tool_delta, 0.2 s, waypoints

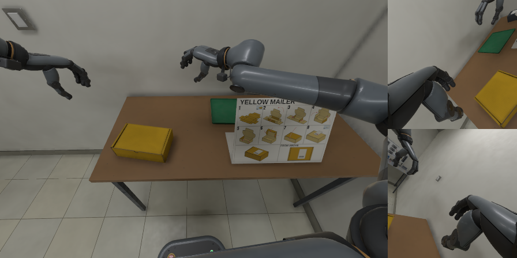R -11 278 534, -45 82 36, -64 -57 52, 52, tips 17 13 124, 27 81 125, 6 81 125, -16 81 121. L -391 281 427, 4 100 8, -38 9 -92, 52, tips 17 -12 124, 27 -81 125, 6 -81 125, -16 -81 121. Base. Head -7 49. Camera 1378, 0 75 66, 100 0 0

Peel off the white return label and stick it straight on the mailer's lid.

R500500500500500500505t500494501i501506501m500504500r501495499 L500500500500500500501t500500500i500500500m500500500r500500500 B500500500
